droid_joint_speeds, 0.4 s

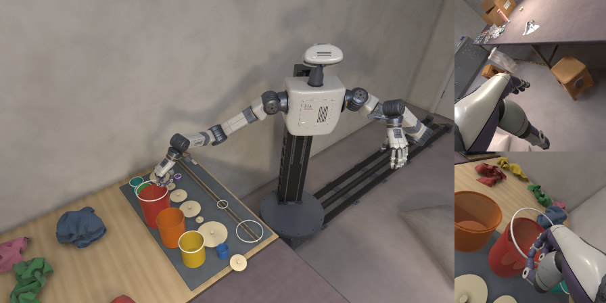R joints -2 55 42 83 32 -78 21, 402 -763 193, 7 -4 -100, 58 -81 7, 0, tips 17 38 106, 19 51 108, 6 45 63, -10 43 57, -22 42 51. L joints 55 53 -23 135 64 -113 53, 440 251 342, 0 0 -100, -100 0 0, 96, tips 15 12 123, 21 -106 124, 4 -106 125, -13 -107 122, -28 -104 102. Torso joints 680. Base. Camera 1499 -494 1253, -78 2 -62, 4 100 -2

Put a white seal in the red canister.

[-0.03, -0.06, 0.00, 0.00, -0.03, 0.06, 0.00, 1.00, 0.000, 0.000, 0.000, 0.000, 0.000, 0.000, 0.000, 0.000, 0.000, 0.000, 0.000, 0.000, 0.000, 0.000, 0.000, 0.00, 0.00, 0.00, 0.00, 0.00, 0.00, 0.00, 0.00, 0.000, 0.000, 0.000, 0.000, 0.000, 0.000, 0.000, 0.000, 0.000, 0.000, 0.000, 0.000, 0.000, 0.000, 0.000, 0.000, 0.000, 0.000, 0.000]
